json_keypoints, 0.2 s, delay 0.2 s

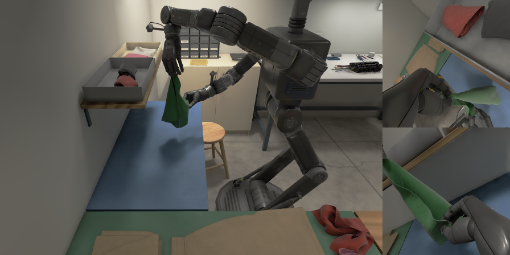R 448 26 991, 36 86 -37, 92 -38 1, 0, tips 15 43 123, 21 55 125, 4 53 125, -13 50 122, -27 51 109. L 499 59 1179, -22 -15 -96, -24 -95 20, 0, tips 15 -44 123, 21 -56 125, 4 -53 125, -13 -50 121, -28 -51 109. Base. Camera 431 1033 1538, -1 -84 -55, -100 1 0
{"right": {"points": [405.3, -77.2, 1035.1, 438.8, 29.7, 991.1, 457.3, 22.1, 991.2], "thumb": [15.4, 42.9, 122.8], "index": [21.4, 55.2, 125.2], "middle": [4.2, 53.2, 124.8], "ring": [-12.7, 49.9, 121.6], "little": [-27.2, 51.4, 109.5]}, "left": {"points": [524.7, 76.8, 1294.9, 496.2, 49.5, 1181.1, 501.0, 68.5, 1177.1], "thumb": [14.7, -43.6, 123.1], "index": [20.8, -56.0, 125.4], "middle": [4.3, -53.4, 125.3], "ring": [-12.9, -49.5, 121.4], "little": [-27.7, -51.4, 109.2]}, "base": [0.0, 0.0, 0.000]}

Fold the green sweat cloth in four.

{"right": {"points": [414.8, -106.5, 1069.4, 436.7, -4.7, 1008.8, 455.8, -10.7, 1009.0], "thumb": [16.1, 52.8, 118.8], "index": [20.7, 47.5, 122.3], "middle": [4.7, 50.5, 123.6], "ring": [-12.7, 50.1, 121.5], "little": [-27.1, 51.4, 109.5]}, "left": {"points": [507.1, 101.2, 1280.0, 490.7, 70.8, 1164.7, 495.9, 89.7, 1160.7], "thumb": [16.3, -53.4, 119.4], "index": [20.6, -48.4, 122.8], "middle": [4.6, -50.8, 123.7], "ring": [-12.9, -50.1, 121.4], "little": [-27.7, -51.3, 109.3]}, "base": [0.1, 0.0, 0.000]}
